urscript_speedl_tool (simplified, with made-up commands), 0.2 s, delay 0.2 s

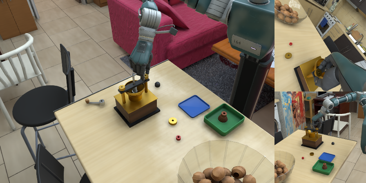R -10 623 782, 0 100 2, -41 1 -91, 14, tips 15 27 124, 16 67 125, 6 43 73, -10 40 65, -21 39 59. Camera 796, -5 67 74, 100 7 0

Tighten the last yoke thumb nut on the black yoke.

speedl(in_tool([0.000, 0.000, 0.001, 0.02, -0.01, -0.06]), a=5)
rq_move(224)
set_thumb([0.000, -0.015, -0.003])
set_index([0.000, -0.005, -0.003])
set_middle([0.000, 0.000, 0.000])
set_ring([0.000, 0.000, 0.000])
set_little([0.000, 0.000, 0.000])
